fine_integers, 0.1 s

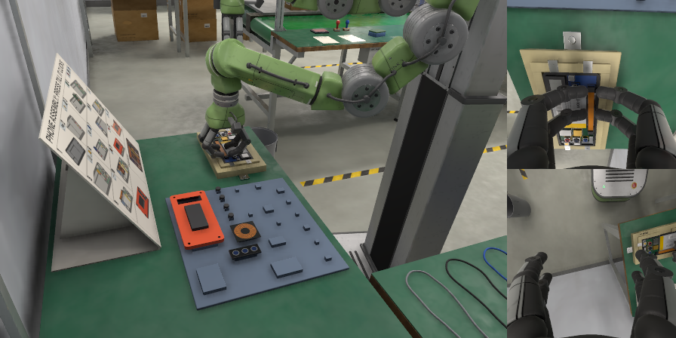R 472 -241 213, 0 0 -100, 0 100 0, 126, tips 18 -74 147, 18 74 147, -18 74 147, -18 -74 147. L 510 79 24, 2 -7 -100, 97 24 0, 10, tips 18 13 131, 18 -13 131, -18 -13 130, -18 13 131. Camera 558 938 537, -12 -83 -54, -99 12 5
47176,-24116,21290,-1,-31398,-5,12610,1842,-7383,14668,1842,7365,14673,-1842,7365,14673,-1842,-7365,14673,51024,7862,2371,19071,24234,-668,996,1835,1324,13058,1842,-1272,13067,-1842,-1280,13041,-1842,1314,13072

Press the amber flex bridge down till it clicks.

47178,-24117,21283,2,-31398,-12,12610,1842,-7381,14668,1842,7362,14674,-1842,7362,14674,-1842,-7362,14674,51036,7875,2315,19048,24223,-649,999,1835,1341,13070,1842,-1279,13077,-1842,-1305,13055,-1842,1351,13076
